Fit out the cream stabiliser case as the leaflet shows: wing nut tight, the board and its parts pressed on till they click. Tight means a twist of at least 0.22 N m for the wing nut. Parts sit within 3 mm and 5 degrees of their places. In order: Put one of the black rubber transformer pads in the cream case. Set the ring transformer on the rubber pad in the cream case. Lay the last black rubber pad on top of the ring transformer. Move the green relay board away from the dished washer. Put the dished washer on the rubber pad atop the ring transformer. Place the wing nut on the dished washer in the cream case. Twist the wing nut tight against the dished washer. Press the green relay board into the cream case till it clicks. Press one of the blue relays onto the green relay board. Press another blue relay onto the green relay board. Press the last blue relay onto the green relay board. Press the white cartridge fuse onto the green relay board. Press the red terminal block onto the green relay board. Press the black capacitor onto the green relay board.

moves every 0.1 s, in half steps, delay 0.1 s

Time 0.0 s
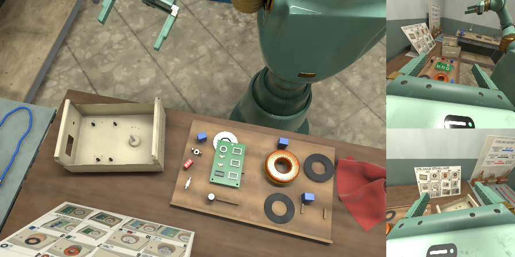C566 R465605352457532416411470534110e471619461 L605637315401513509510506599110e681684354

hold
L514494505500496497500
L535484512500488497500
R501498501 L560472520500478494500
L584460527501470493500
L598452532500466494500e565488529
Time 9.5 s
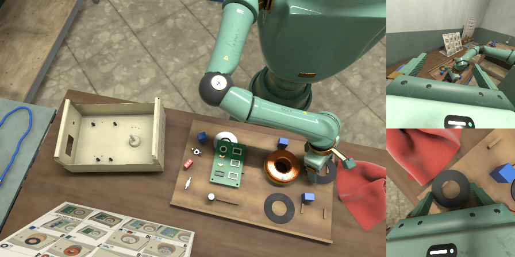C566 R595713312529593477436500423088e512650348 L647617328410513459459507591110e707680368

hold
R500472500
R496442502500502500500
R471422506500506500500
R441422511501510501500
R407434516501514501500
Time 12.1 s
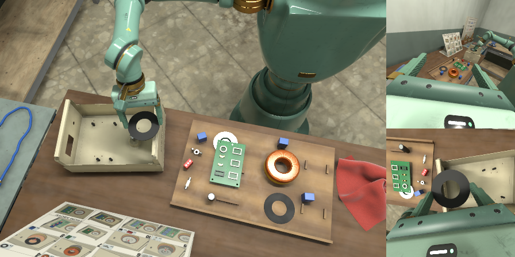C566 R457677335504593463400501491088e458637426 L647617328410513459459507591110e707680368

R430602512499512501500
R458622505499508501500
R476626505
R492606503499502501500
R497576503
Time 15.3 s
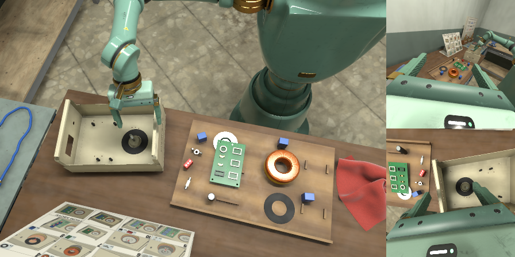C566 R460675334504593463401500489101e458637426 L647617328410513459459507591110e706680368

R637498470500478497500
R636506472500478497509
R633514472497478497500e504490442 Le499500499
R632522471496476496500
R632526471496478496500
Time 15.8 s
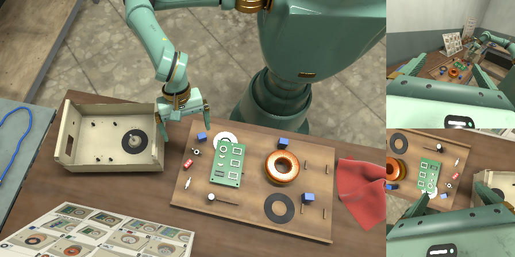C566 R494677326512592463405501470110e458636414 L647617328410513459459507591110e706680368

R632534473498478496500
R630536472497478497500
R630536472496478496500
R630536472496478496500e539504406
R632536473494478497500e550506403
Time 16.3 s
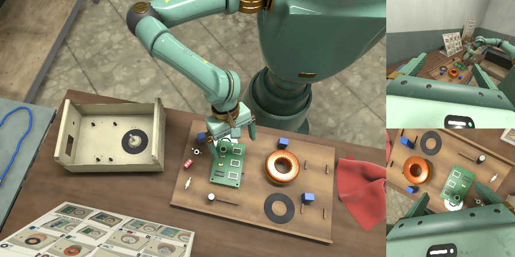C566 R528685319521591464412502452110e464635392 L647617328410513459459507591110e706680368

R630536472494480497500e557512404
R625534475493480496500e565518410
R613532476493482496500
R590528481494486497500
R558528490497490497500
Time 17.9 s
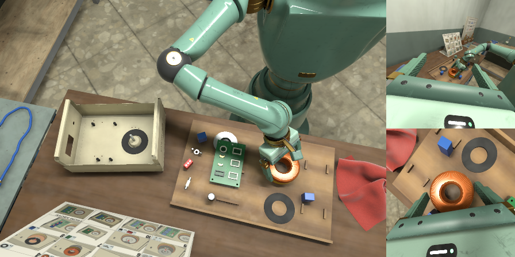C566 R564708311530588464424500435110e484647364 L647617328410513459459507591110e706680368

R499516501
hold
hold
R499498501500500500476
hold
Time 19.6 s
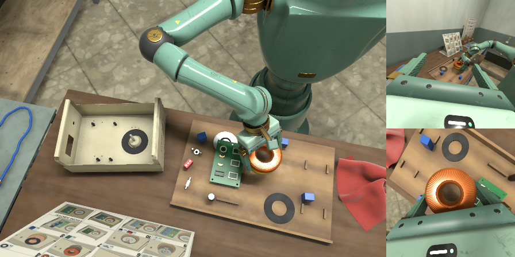C566 R543695316525589463417500444104e473640375 L647617328410513459459506591110e706680368

R375434525499522501500e450480603
R374434523497522500500e461484600
R374436526497520500500e468490601
R372436525497520500500e475498596
R371432524496522502500e483496587
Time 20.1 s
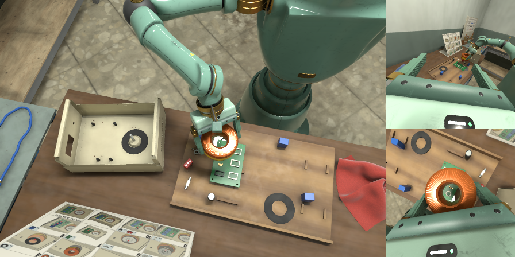C566 R511682322518590461408501460104e461636401 L647617328410513459459506591110e706680368

R373438528497522500500
R370444528496522502500
R368456527494522500500
R365468527494524500500
R364480528494524500500
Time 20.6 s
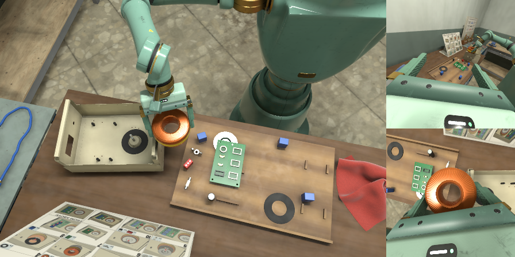C566 R477672329510590457402500478104e458636421 L647617328410513459459507591110e706680368

R370498528494522500500
R380520526494520500500e502510534
R406554520496516502500e501512525
R433582515496512502500e501512520
R461602510497508500500e502510507 Le500500500
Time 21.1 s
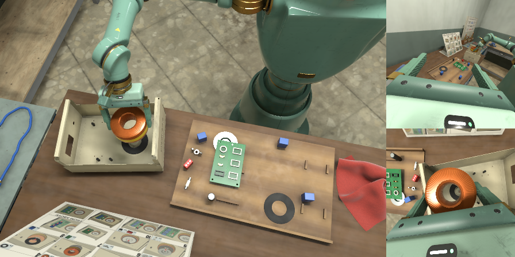C566 R447683335502589454400500495104e458639431 L647617328410513459459507591110e706680368

R481604509
R495582506
R500556506
R503520503
hold
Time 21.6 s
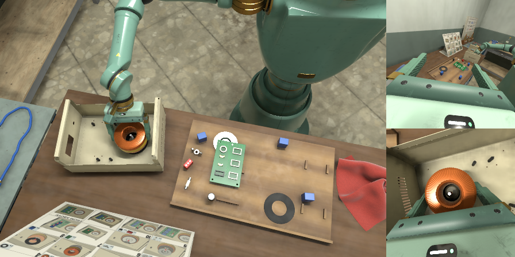C566 R443708336501589454400500497104e458640430 L647617328410513459459507591110e706680368

hold
hold
hold
hold
R504484501
R506482503
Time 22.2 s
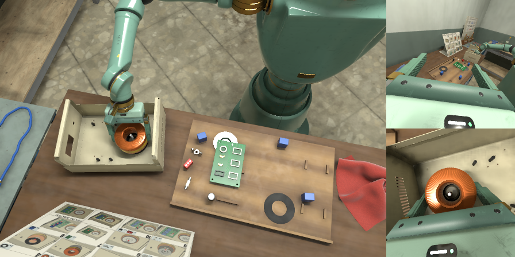C566 R443708336501589454400500497104e458640429 L647617328410513459459507591110e706680368

R506482503
hold
hold
R503488503
R502500504
R500512506497502500500
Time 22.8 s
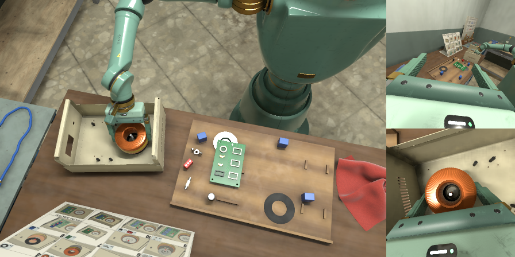C566 R443708335501589454400500497104e458640429 L647617328410513459459507591110e706680368

R499514507
R500504506499500501500
R502494504
hold
hold
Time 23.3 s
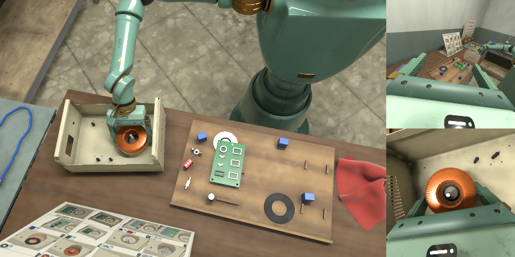C566 R443713336501588453400500498104e458640428 L647617328410513459459507591110e706680368

hold
hold
hold
R503486506
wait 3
R501496501499500499514
hold
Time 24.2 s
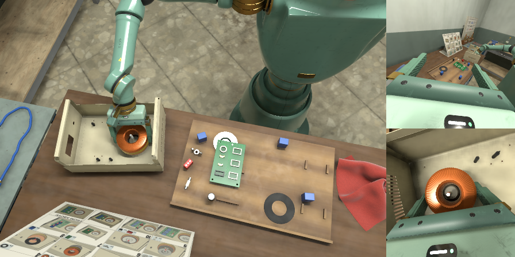C566 R443713336501588453400500498104e458640429 L647617328410513459459507591110e706680368

R503502506
R502504504501500501500
R500488503
R500458503
R501424501499502501500
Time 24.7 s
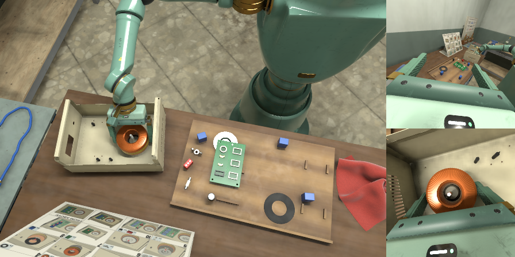C566 R443712336501588453400499498110e458640429 L647617328410513459459507591110e706680368

R504394501
R511378497
R521374492501502499500
R539386484503506497500
R558410474504508498500
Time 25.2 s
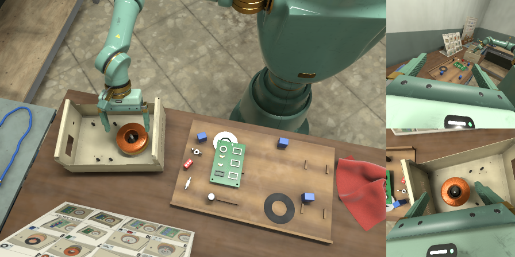C566 R445685335499588452400499500110e459638433 L647617328410513459459507591110e706680368

R577442462504510498500
R601470451504514498500
R613490446506518497500
R619496443506518497500e504482412 Le499500501
R616502443504518498500
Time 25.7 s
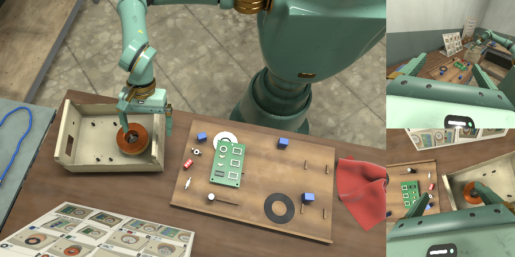C566 R467672325496590456401501511110e458637419 L647617328410513459459507591110e706680368

R615506445503518500500
R615524447504516498494
R613530446503516497500
R611538446503516497500
R609540448501516499500
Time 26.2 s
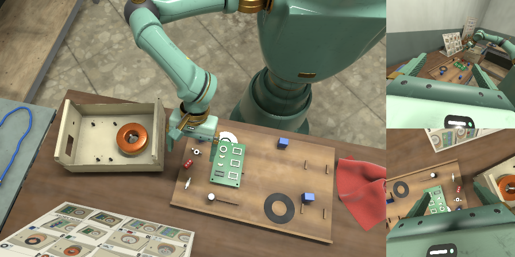C566 R497676310490591460404501527104e464632393 L647617328410513459459507591110e706680368

R609540448501516499500
R609540448501518499500
R608542449503518500500
R609542448501516499500e596510409
R611540446500516500500
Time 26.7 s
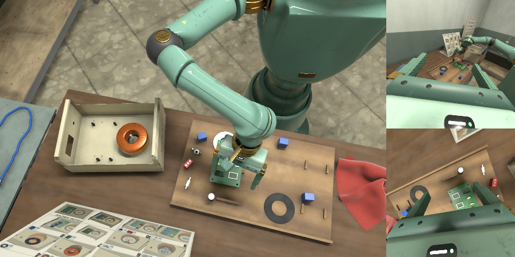C566 R525686296484592464409501542104e481635365 L647617328410513458459507591110e706680368

R611540446500516500500
R604540451500516500500
R594536453500514500500
R570532464500512500500
R541528478
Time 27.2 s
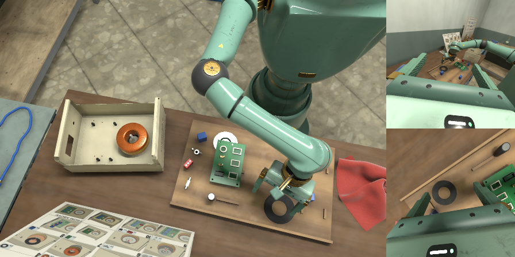C566 R553697283479592468416500555104e510639348 L647617328410513458459507591110e706680368

R517520491499502499500
R503510497
hold
hold
hold
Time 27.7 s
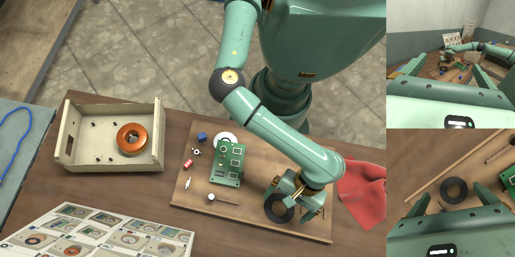C566 R558702280478593469418500557104e518642345 L647617328410513459459507591110e706680368

hold
hold
R497502500
hold
R497500500
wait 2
R499520504
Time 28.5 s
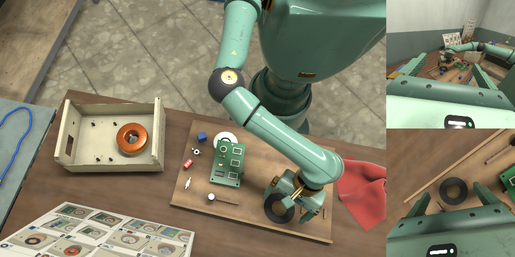C566 R558702279478592469418500557104e517643346 L647617328410513459459507591110e706680368

R500540506
R500552506
R500548503
R499538501e506514500
R500528500e507504498
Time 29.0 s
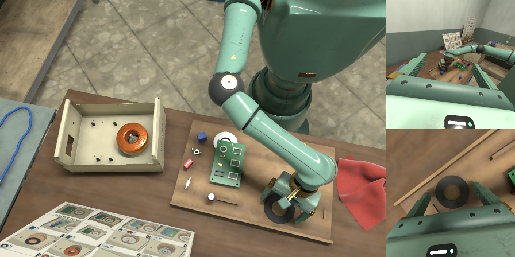C566 R558711280478593469418500557104e518648346 L647617328410513459459507591110e706680368

R500514500
hold
hold
R500502503501500499494
hold
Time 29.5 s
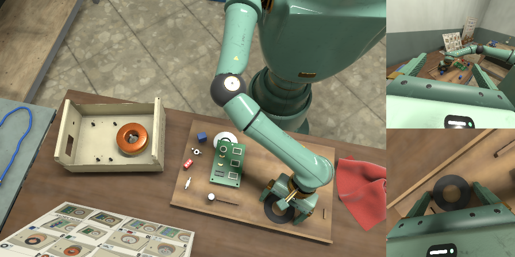C566 R558715280478592469418500557104e519648346 L647617328410513459459507591110e706680368

R501502501500500497494
hold
R500502500499500499494
hold
R500502500500500500494
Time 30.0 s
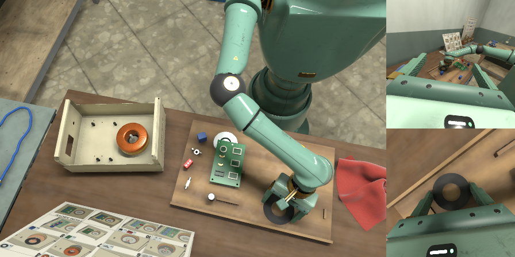C566 R558715280478592469418500557088e519648346 L647617328410513459459507591110e706680368

hold
R500502500500500497494
hold
hold
R500474500500500500500
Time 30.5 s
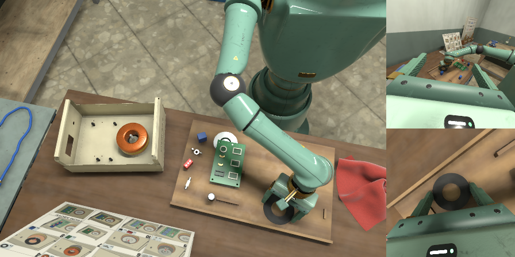C566 R558715280478593469418500557088e519648346 L647617328410513459459507591110e706680368

R496446502
R479434511500498500500
R457438523500496500500
R424446536500494500500
R398450548503492500500
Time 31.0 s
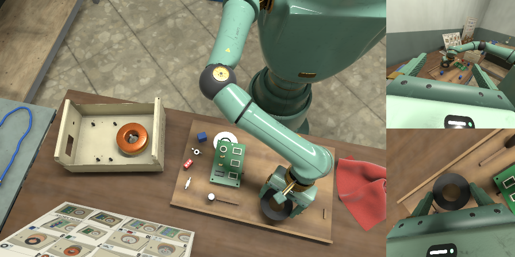C566 R552702283479592468417500555088e512641347 L647617328410513459459507591110e706680368

R385454555503490500500
R383454558503490500500
R383454558501490501500
R381454557501490501500
R382456556501490501500
